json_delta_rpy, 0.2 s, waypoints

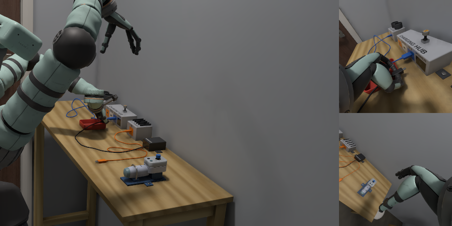R 456 -100 428, 0 0 -100, 100 0 0, 81, tips 13 -10 103, 18 89 104, 3 90 105. L 637 434 26, 47 1 -88, 3 -100 0, 3, tips 16 -27 90, 15 -48 91, 5 -38 53. Base. Camera -43 -1273 614, 49 83 -27, 87 -48 9

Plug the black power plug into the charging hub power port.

{"right": {"position": {"x": 0.0, "y": 0.1, "z": 0.0}, "rotation": {"roll": 0.1, "pitch": 0.0, "yaw": 0.0}}, "left": {"position": {"x": 7.0, "y": 0.5, "z": -0.6}, "rotation": {"roll": 0.4, "pitch": 0.6, "yaw": -0.7}, "grip": 0.00, "thumb": {"thumb_x": 0.0, "thumb_y": -7.0, "thumb_z": -2.5}, "index": {"index_x": 1.0, "index_y": 7.0, "index_z": -3.5}, "middle": {"middle_x": 0.0, "middle_y": 0.5, "middle_z": 0.3}}, "base": {"forward": 0.2, "left": 0.0, "turn_left": 0.0}}
